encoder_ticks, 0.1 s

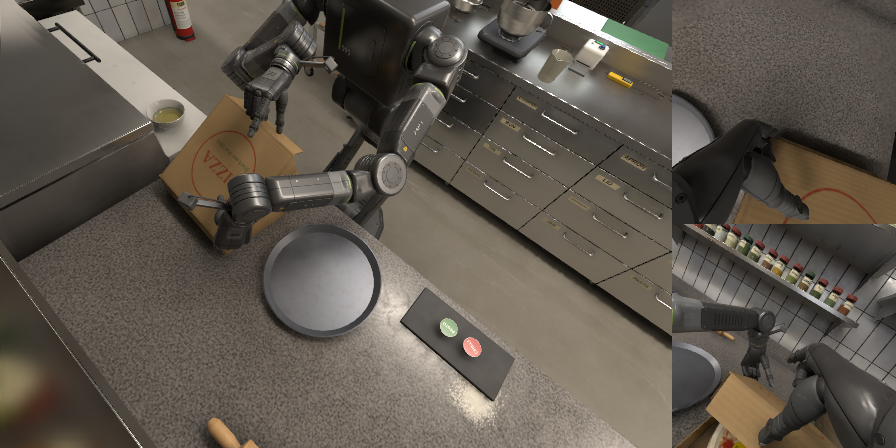R joints 53 11 -56 128 4 -92 56, 436 60 234, 48 29 -83, 81 22 54, 73, tips 15 -13 123, 15 105 124, 6 43 74, -10 41 66, -22 39 60. L joints 66 18 -43 55 61 -86 81, 627 110 86, -17 -76 -63, -55 -46 70, 73, tips 15 12 123, 16 -107 123, 6 -44 74, -10 -41 66, -21 -39 60. Torso joints 338. Base. Camera 756 532 765, -43 -30 -85, -71 69 12
2653,2175,1410,3507,2096,999,2684,73,15,-13,123,15,105,124,6,43,74,-10,41,66,-22,39,60,2798,2250,1561,2669,2741,1072,2968,73,15,12,123,16,-107,123,6,-44,74,-10,-41,66,-21,-39,60,338,0,0,2048

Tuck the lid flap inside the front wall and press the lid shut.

2620,2185,1392,3505,2078,1017,2691,71,15,-12,124,15,105,124,6,43,74,-10,41,66,-21,39,60,2798,2249,1561,2666,2742,1071,2967,72,15,13,123,15,-104,124,6,-44,74,-10,-41,66,-21,-39,60,338,0,0,2048
